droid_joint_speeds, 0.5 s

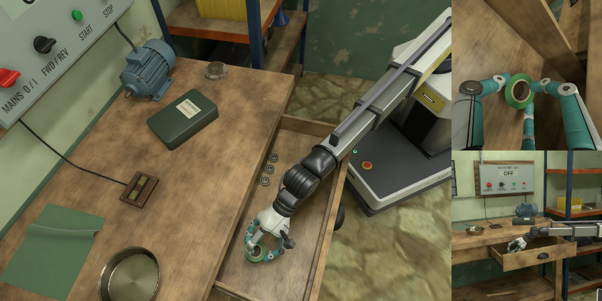R joints -21 164 164 -2 -41 63, 941 342 43, 71 25 -66, 60 -71 37, 45, tips 0 -39 147, 12 7 140, -31 23 146. Torso joints 445. Camera 986 578 882, -10 -58 -81, -92 37 -15

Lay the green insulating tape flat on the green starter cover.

[0.00, 0.000, 0.000, 0.00, 0.00, 0.00, 0.78, 0.000, 0.000, 0.000, 0.000, 0.000, 0.000, 0.000, 0.000, 0.000, 0.053]
